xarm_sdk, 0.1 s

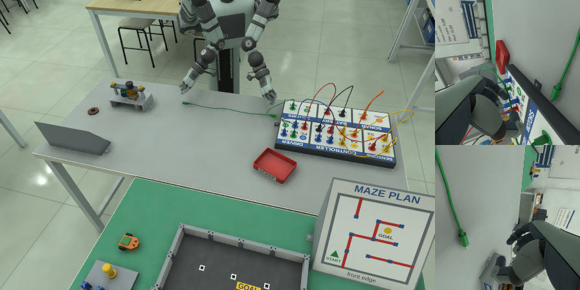R 370 -310 87, -32 -59 -74, 88 -48 0, 15, tips 14 20 90, 14 58 91, 5 37 62, -8 34 56. L 588 76 96, 31 60 -74, -88 47 0, 14, tips 14 -21 90, 14 -58 92, 6 -36 62, -8 -34 56. Base. Camera 1552 -367 925, -68 12 -73, 23 97 -5
right.set_servo_cartesian([370.1, -310.5, 86.5, -179.9, 42.4, 61.5])
right.set_gripper_position(154)
right.move_thumb(14.1, 20.4, 90.3)
right.move_index(14.4, 58.3, 91.2)
right.move_middle(5.5, 37.0, 62.2)
right.move_ring(-8.3, 33.8, 55.6)
left.set_servo_cartesian([588.0, 75.7, 96.1, 179.8, 42.6, -118.0])
left.set_gripper_position(149)
left.move_thumb(14.2, -20.6, 90.4)
left.move_index(14.0, -58.5, 91.7)
left.move_middle(5.6, -36.2, 61.9)
left.move_ring(-8.2, -33.9, 55.7)
base.move(0.0, 0.0, 0.0)

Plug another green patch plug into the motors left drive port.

right.set_servo_cartesian([368.9, -310.5, 59.2, -179.9, 44.2, 60.9])
right.move_thumb(14.8, 20.5, 90.4)
right.move_index(15.1, 59.1, 91.2)
right.move_middle(5.5, 36.7, 61.7)
right.move_ring(-8.2, 33.8, 55.6)
left.set_servo_cartesian([588.4, 75.7, 60.9, 179.9, 43.9, -118.1])
left.set_gripper_position(147)
left.move_thumb(14.3, -20.8, 90.3)
left.move_index(13.9, -58.3, 91.6)
left.move_middle(5.6, -36.4, 61.5)
left.move_ring(-8.3, -33.8, 55.8)
